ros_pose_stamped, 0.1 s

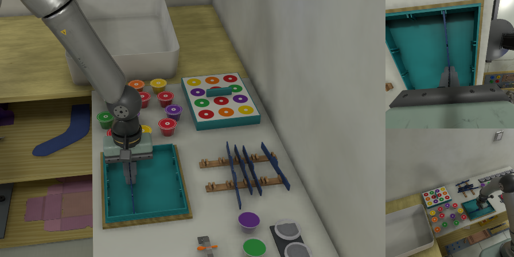R 474 -16 25, -1 0 -100, -100 0 1, 2. Camera 471 -909 843, 14 79 -60, 99 -17 1
pose: {position: {x: 0.4736, y: -0.0160, z: 0.0249}, orientation: {x: 0.708, y: -0.706, z: -0.001, w: 0.002}}
gripper: {position: 0.0021}

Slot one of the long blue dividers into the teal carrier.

pose: {position: {x: 0.4736, y: -0.0160, z: 0.0229}, orientation: {x: 0.708, y: -0.707, z: -0.001, w: 0.003}}
gripper: {position: 0.0002}
